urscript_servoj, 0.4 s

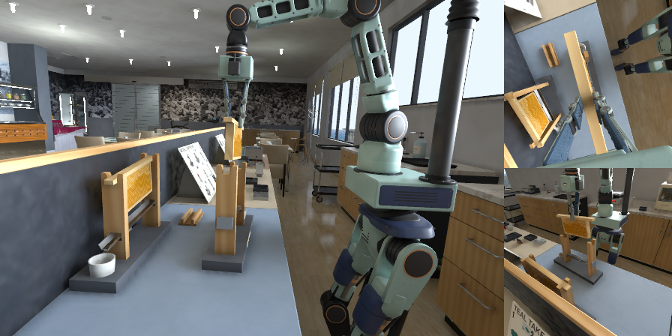R joints -22 16 -16 90 2 75 99, 502 59 406, 0 -5 -100, -100 6 -1, 23. Torso joints 431. Base. Camera 427 911 408, 2 -99 -17, -100 -3 4
servoj([-0.3850, 0.2811, -0.2870, 1.5622, 0.0270, 1.3103, 1.7278])
rq_move(212)
set_torso([0.431])
set_base([0.000, 0.000, 0.0000])

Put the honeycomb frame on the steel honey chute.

servoj([-0.3872, 0.3045, -0.2820, 1.6771, 0.0302, 1.1641, 1.7322])
rq_move(231)
set_base([0.000, 0.000, 0.0001])
